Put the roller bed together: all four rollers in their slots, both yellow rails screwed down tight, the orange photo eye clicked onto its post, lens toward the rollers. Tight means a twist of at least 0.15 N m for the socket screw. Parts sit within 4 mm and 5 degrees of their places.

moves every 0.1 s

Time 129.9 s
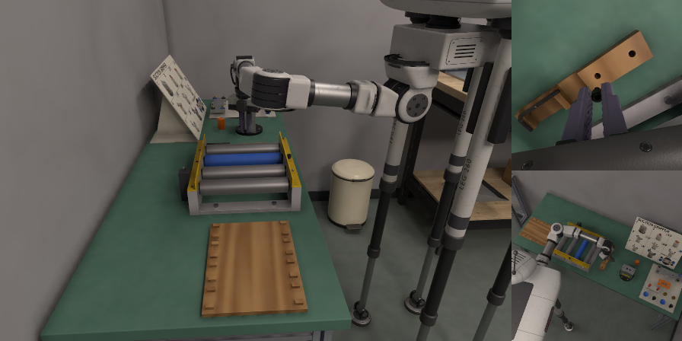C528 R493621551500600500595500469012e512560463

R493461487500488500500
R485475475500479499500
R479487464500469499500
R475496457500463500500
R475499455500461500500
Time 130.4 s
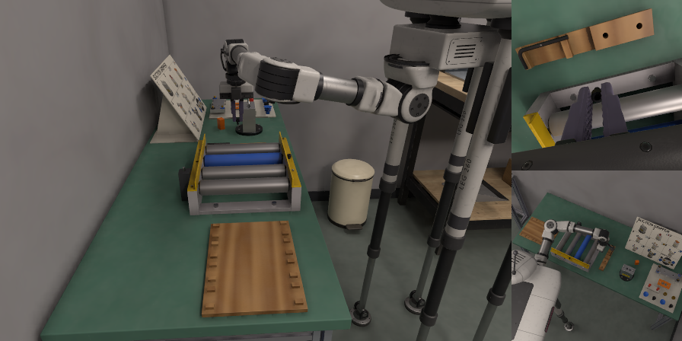C528 R485609538501600500600499509012e516553453

R475500455500460500500
R474499455500460500500
R474499455499460500500
R474499455499460500500
R474499455500460500500
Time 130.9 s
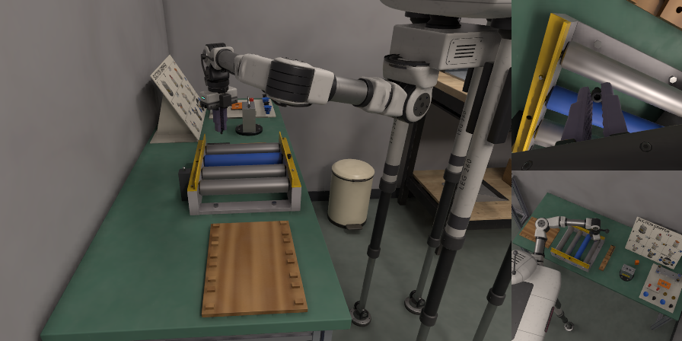C528 R473609515501600500571500571012e521550440

R473499455500460501500
R474499455500461501500
R475498455500461500500
R477502459500465500500
R482510468499472500500
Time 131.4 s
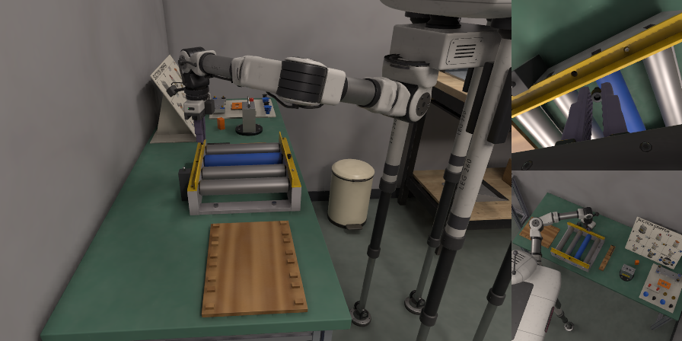C528 R460609493501600501511499599012e526549431

R488515481499482500500
R495515491
R499511498
R500508500500500500500
hold
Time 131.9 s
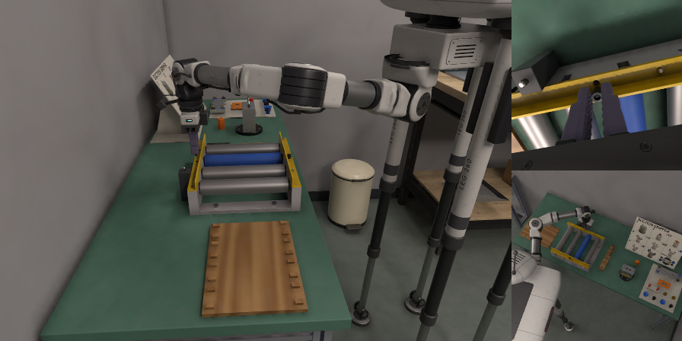C528 R457615487501600500495500600012e526551430

R500502500
hold
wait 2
R501505499
R501510499
R501511499
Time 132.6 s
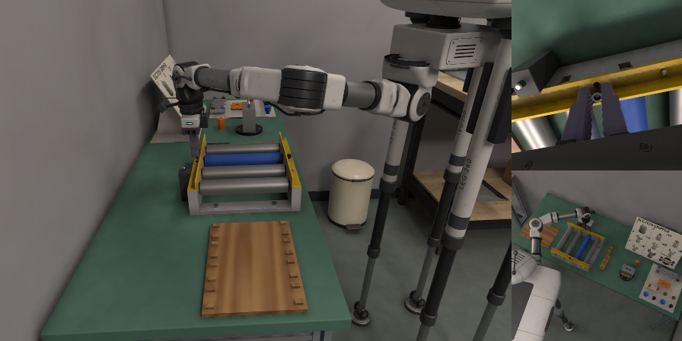C528 R458617487501600500495500600012e526552430

R500509500
R500507500
R500507500
hold
R500502500
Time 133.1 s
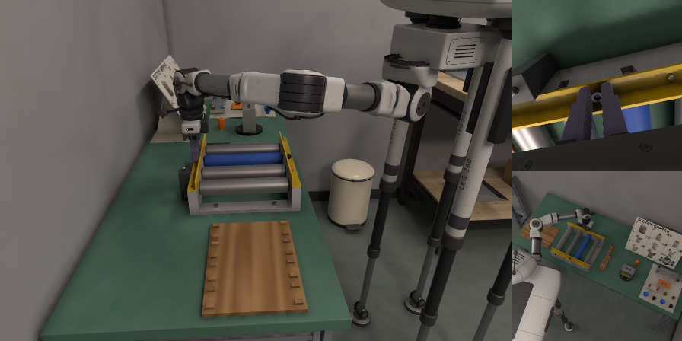C528 R458621487501600500495500600012e526554430

hold
hold
R500502500500500500515
R500502500500500500514
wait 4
R500495500
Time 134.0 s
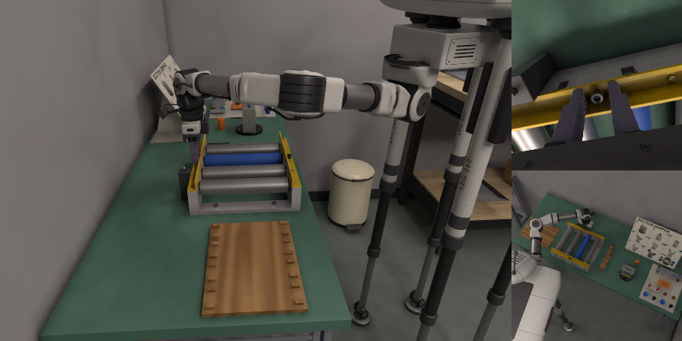C528 R458621487501600500495500600026e526554430

R500486500
R500477504
R501471511500500498500
R502476525501500496500
R503488541501500493500
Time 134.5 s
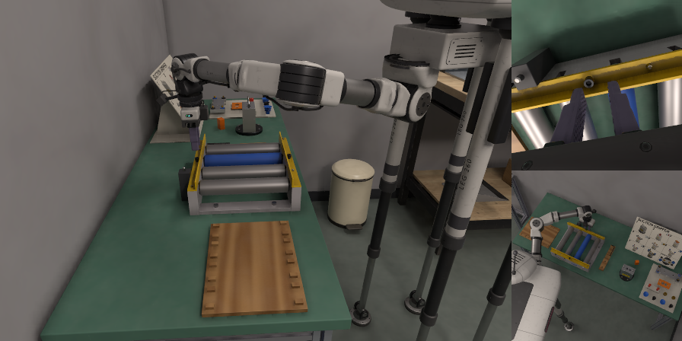C528 R458611491503600500495500600026e525550433

R504499553500500492500
R504503558500500492500
R504503557500500492500
R504503556501500491500
R505503557501500491500
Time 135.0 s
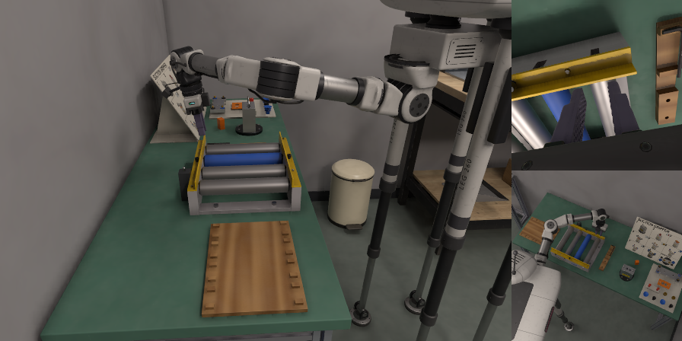C528 R460611519518598501495500600026e515553456

R504503557500500491500
R504502557500500492500
R504502557501500492500
R504508549501500493500
R503518536500500495500
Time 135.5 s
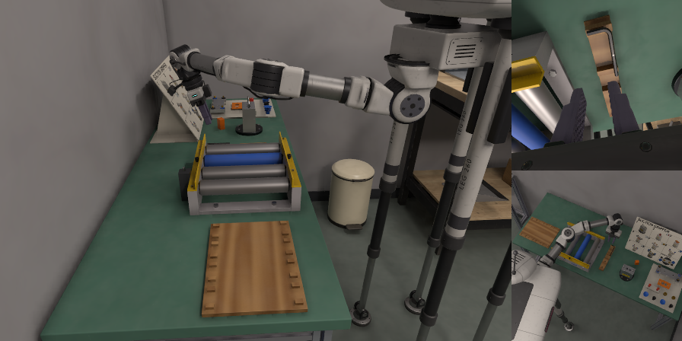C528 R461613547532595502495500600026e512560487

R501525521500500497500
R500525509
R499518502
R500508500
R500502500
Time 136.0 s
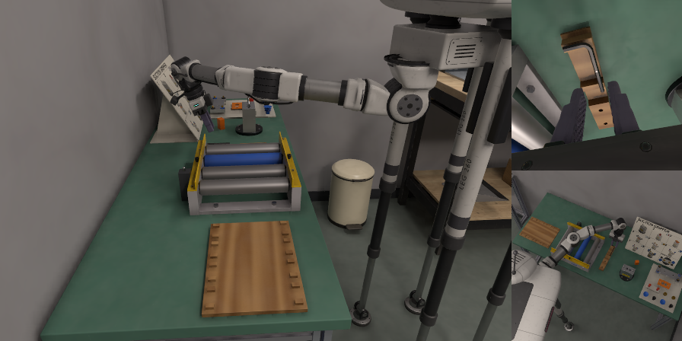C528 R462622552535594502495500600026e512566495

hold
hold
hold
R502505500500500500497
R504512500500500500497
R507523500
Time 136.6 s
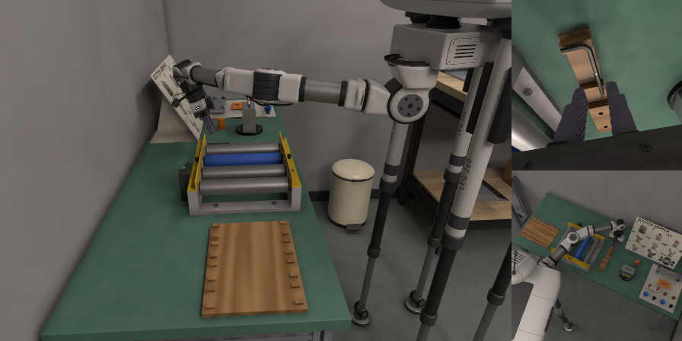C528 R463626552534594502495500600023e512567494

R509529500
R508530501
R505526500
R502518500
R500512500
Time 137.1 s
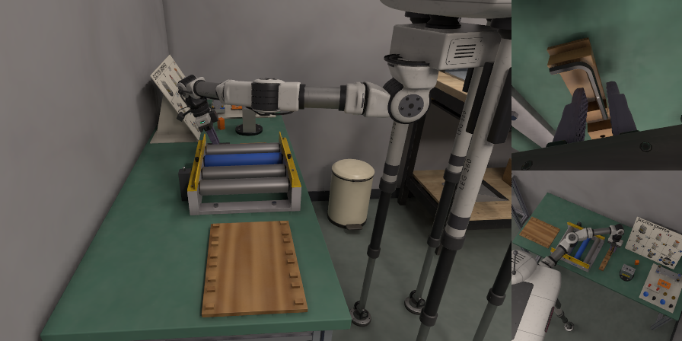C528 R466638552535594502495500600023e511572490

hold
hold
hold
R500500500500500500477
hold
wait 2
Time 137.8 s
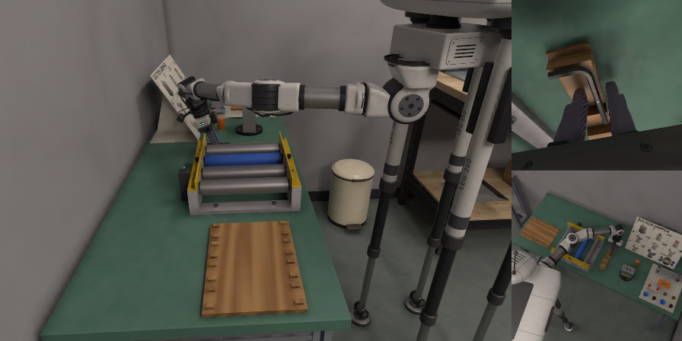C528 R465639552535594502495500600015e511573491

hold
hold
R500499500
R500493500
R500485500
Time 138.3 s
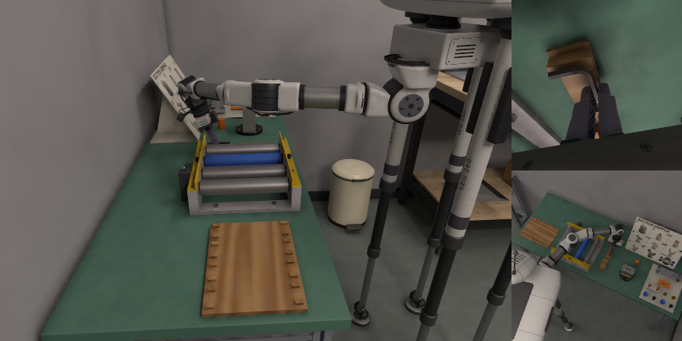C528 R465637552535594502495500600006e511573490

R500472500
R501461500
R501453499
R502452498500502502500
R506459493500507507500
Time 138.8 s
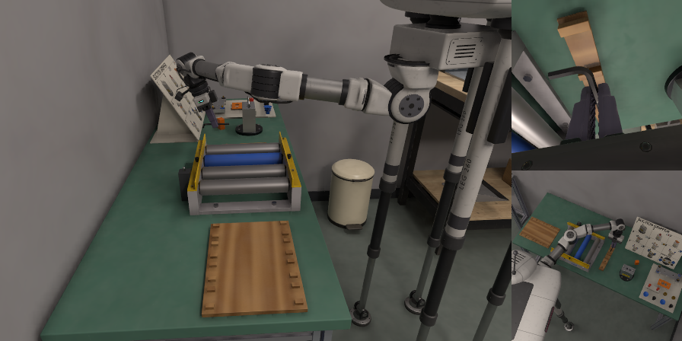C528 R466617552532595501497500600006e511563489

R511468488500513512500
R517478481502518518500
R522485478503521521500
R526489475505523523500
R528489476507524523500e517481434
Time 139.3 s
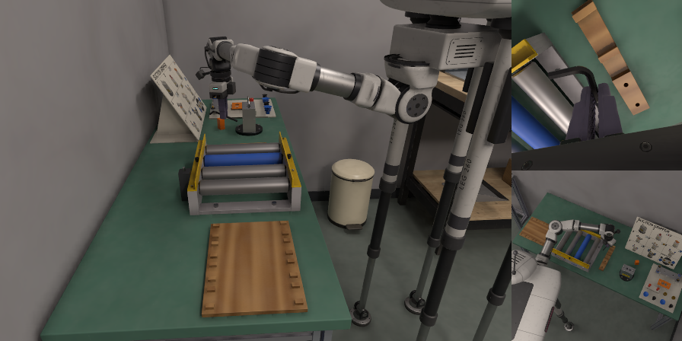C528 R476607542498600501530500595006e515548464

R529489474509524522500
R530489473511524521500
R532490471513524520500
R533491471514525518500
R533492469516525517500
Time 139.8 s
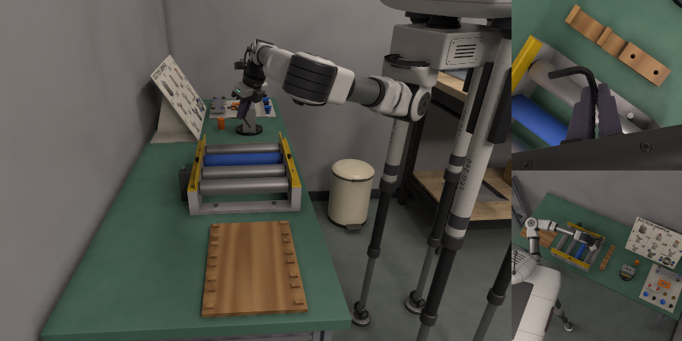C528 R491602528469591528567500575006e530546428

R533492467517524516500
R533492465519524514500
R533493464520524513500
R531494462522524511500
R530494461523524510500e585594470
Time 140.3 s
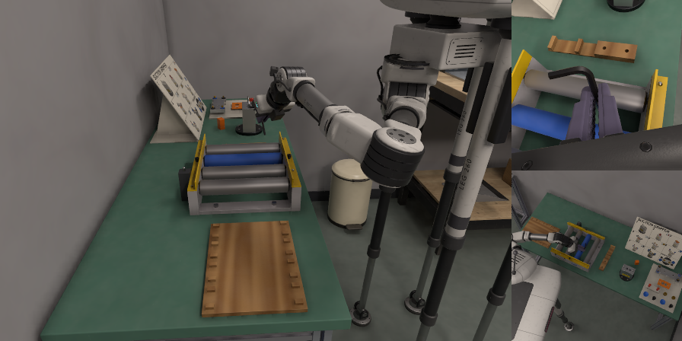C528 R508598510469565569591499542006e564574394

R529495459523524507500e578599491
R527496460523524506500
R523501465520521504500
R517506473516517502500
R510510485509510500500
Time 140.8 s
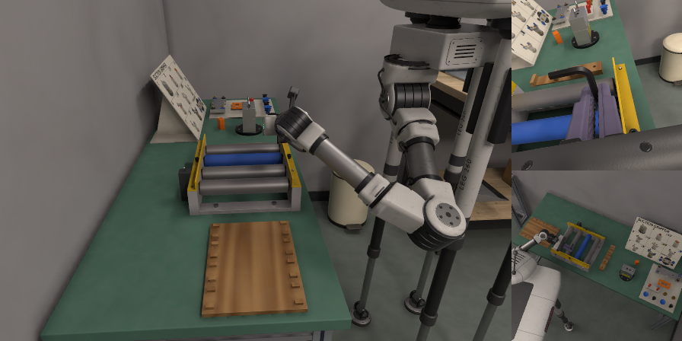C528 R519598493491535593600501509006e594614397

R504511495504505499500
R501509500
R499506500
R499503500
hold
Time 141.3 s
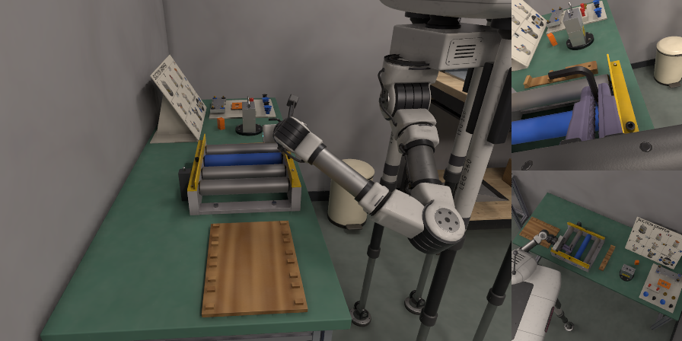C528 R519601493493534594600500507006e596618399

hold
hold
R504501500
R509502501
R516504501500501500500
R519506501
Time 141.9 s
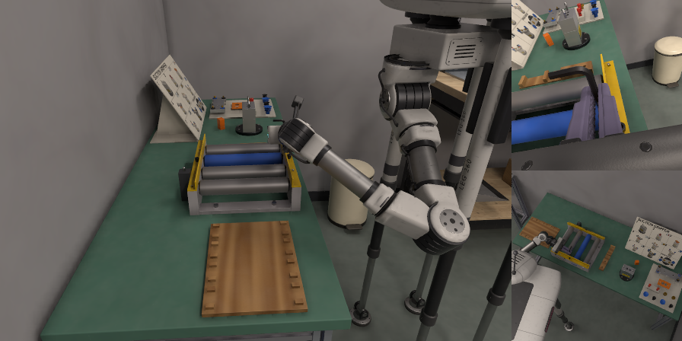C528 R524602493494534594600500506006e599619400

R516510501
R509512501
R504511500
R501508499
R500506499
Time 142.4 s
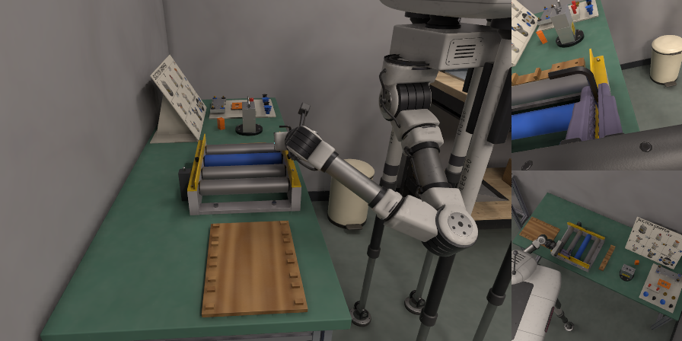C528 R527607493494534594600500506006e605622402

R500505500
hold
hold
R500501500500500500540
R500501500500500500540
R500501500500500499540
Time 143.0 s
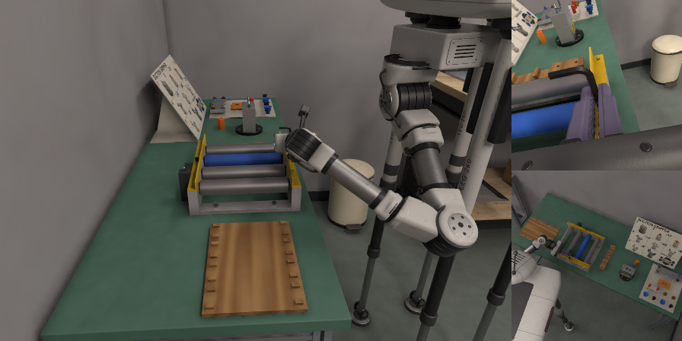C528 R527608493494534594600500506013e606623403

R500501500500500499540
R500500500500500500540
R500500500500500500540
R500500500500500500540
R500500500500500500537
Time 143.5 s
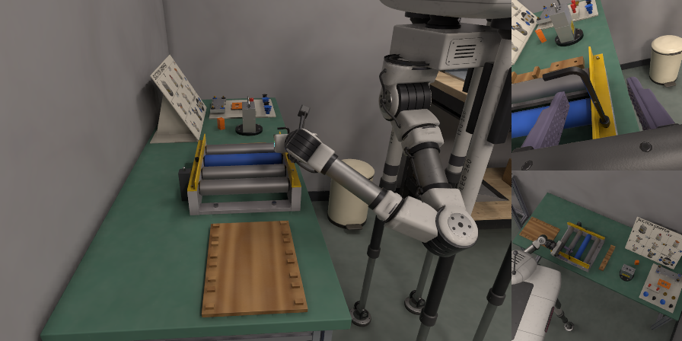C528 R527608493494534594600499506073e606623403

hold
hold
R500500500499500500500
R499499500497500500500
R499499500494500500500
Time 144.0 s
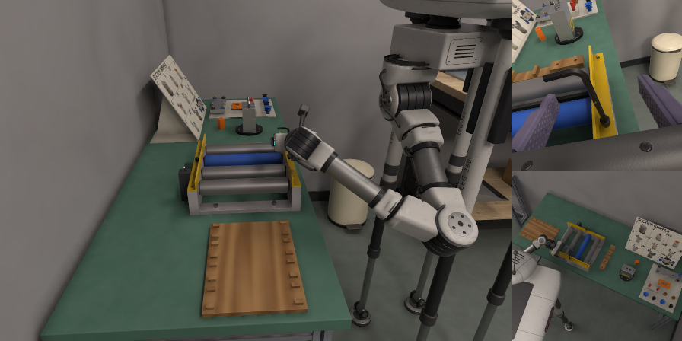C528 R527608493494536593600500506088e605622402

R498498500488500499500
R497497499482500499500
R496495499478501499500
R496495499477501499500
R496495499477500499500
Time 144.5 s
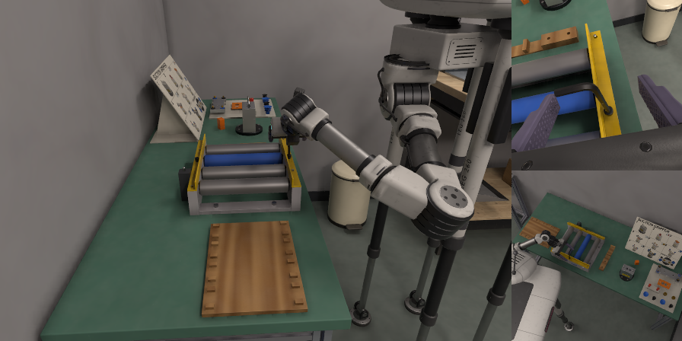C528 R525606493496565576600499505088e592602392

R496496499477500499500
R496495498476500499500
R495495498476500499500
R495495498476500499500
R496495498477500499500
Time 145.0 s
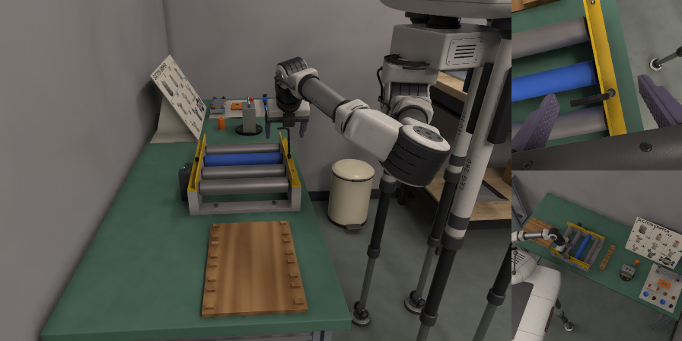C528 R523603492498590544600499506088e573572391

R496494498477500500500
R496494498477500500500
R496494498477500499500
R496495498479500499500
R497496498484500499500
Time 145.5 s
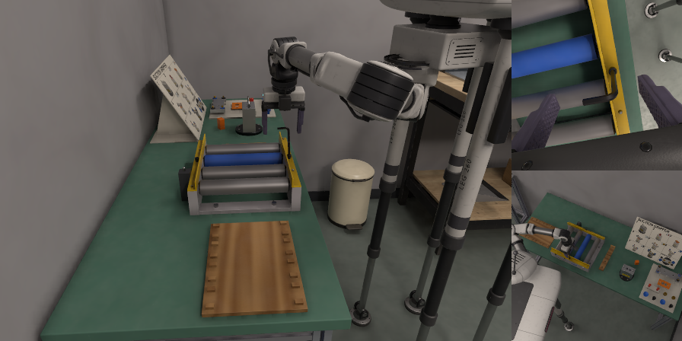C528 R521601491500600507600500506088e557546403

R498497499490500500500
R499499500495500500500
R500500500
hold
hold
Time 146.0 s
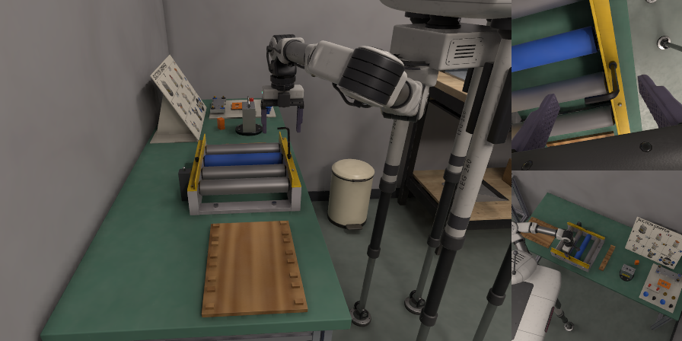C528 R521600491500600500600500506088e554541407

R496500491500501500500
R492500482
R485500482500502500500
R480500490
R476501502500502500500
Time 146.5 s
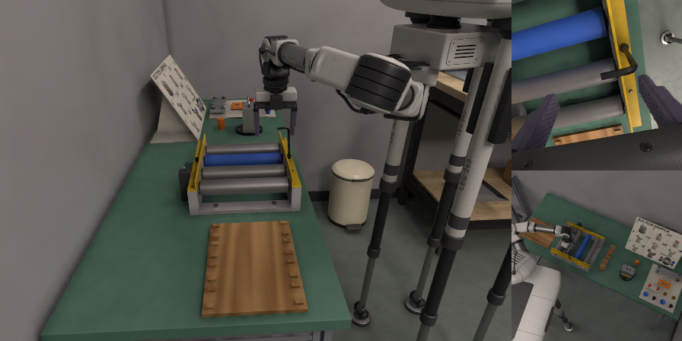C528 R515600485500600500600500503088e556543404

R478501511500502500500
R486500519500502500500
R494500523500502500500
R505500523500502500500
R513500520500502500500
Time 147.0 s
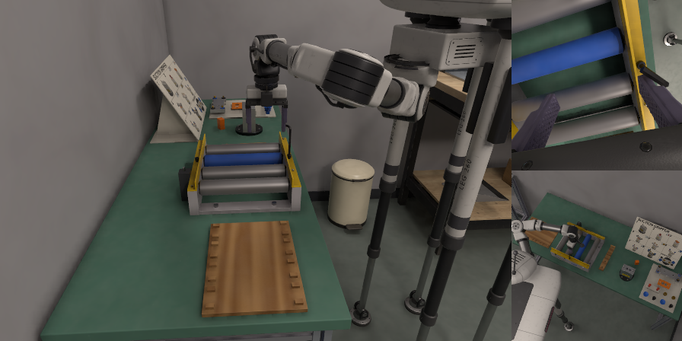C528 R511600494501600500600499500088e547542411

R520500512
R523500503500502500500
R522500492
R517500484500502500500
R508501479
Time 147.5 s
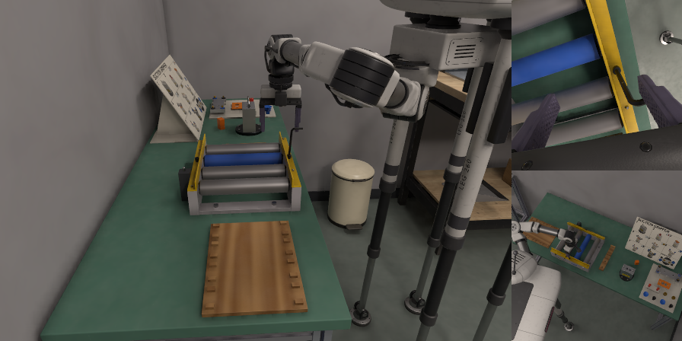C528 R520600493500600500600500497088e550541409

R498501478500502500500
R488501481
R480500487500502500500
R477500498500502500500
R478500508500502500500
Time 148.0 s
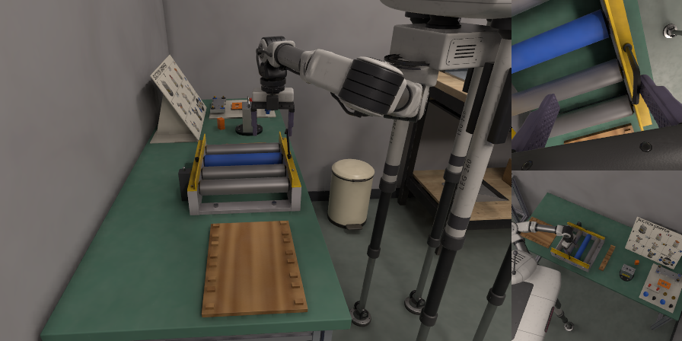C528 R513601487500600501600500494089e554545405

R483500517500502500500
R490500522500502500500
R501500523500502500500
R511500521500502501500
R519500515500502501500
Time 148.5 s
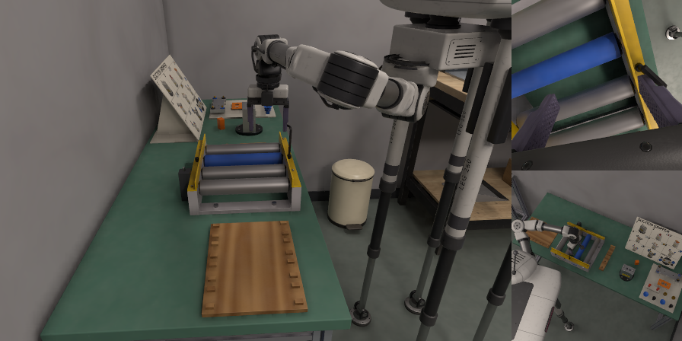C528 R512601497500600500599500490088e545543412

R523500507500502500500
R522500495
R519501486500501500500
R511501480500502500500
R502500478
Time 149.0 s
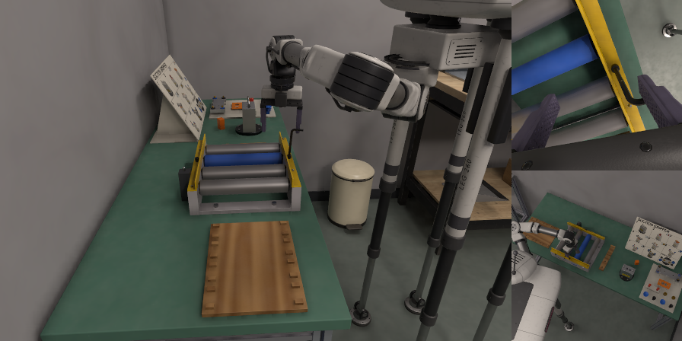C528 R521601492500600500599500487088e550543408

R490500480500502499500
R482500485500502499500
R478500494500502500500
R477500504500502500500
R481500515500502500500
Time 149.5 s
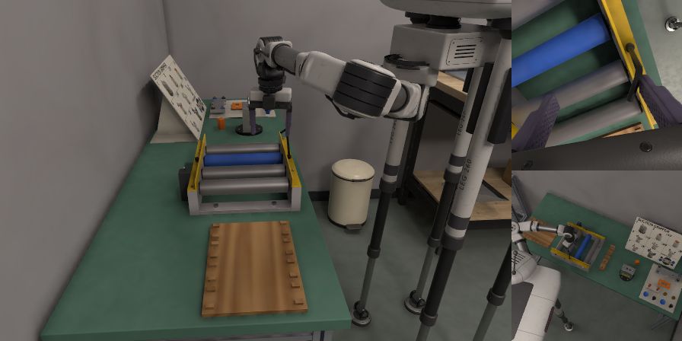C528 R512601489501600501599499484089e551546406

R487501521500502500500
R498501524500502501500
R508500522500502501500
R518500516
R522500509500502500500
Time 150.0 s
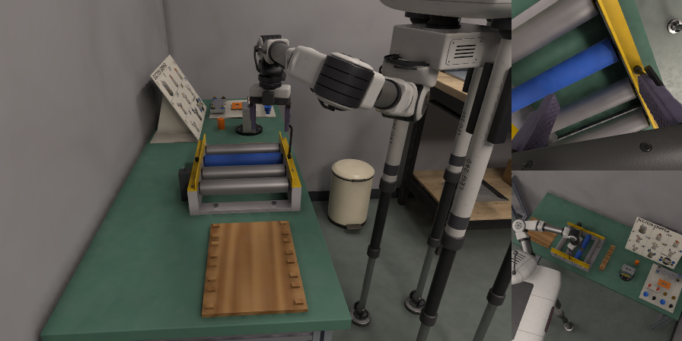C528 R514601498500600500598500481088e543544413

R523500499
R520500490500502500500
R513500482
R505500478500502499500
R494501478500502499500
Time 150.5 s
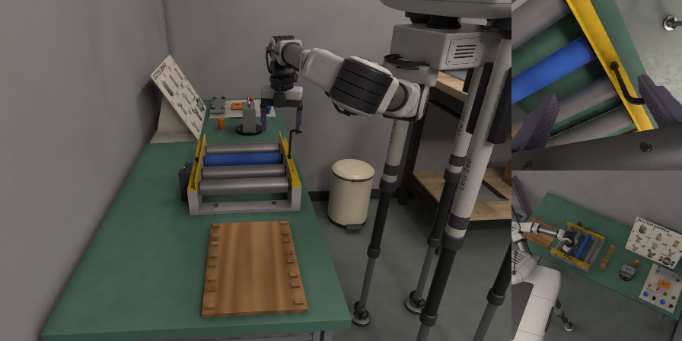C528 R521601492500600500597500477088e550545408

R485501482500502500500
R479500492500502500500
R477500501
R480500512500502500500
R485500519
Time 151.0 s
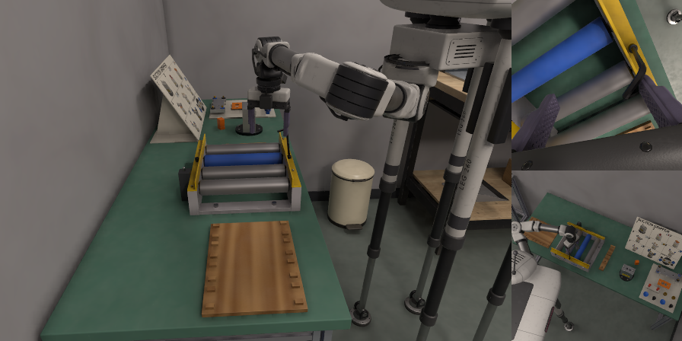C528 R511601491501600501597499474089e548547408

R495500523500502501500
R504500524500502501500
R515500519500502500500
R521500512500502500500
R523501501500502500500
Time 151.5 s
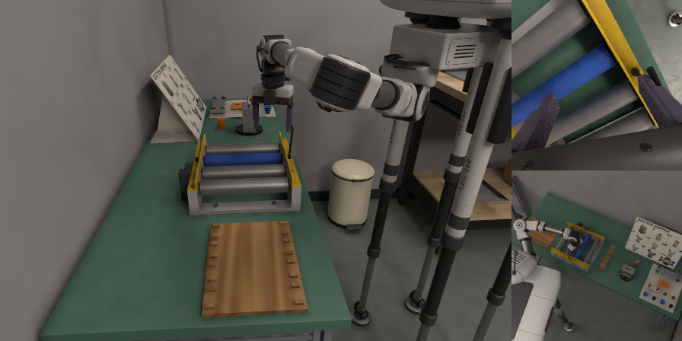C528 R516601500500600500596500471088e542545414

R522501492
R516501483500502500500
R508500479
R497500478500502499500
R487500481
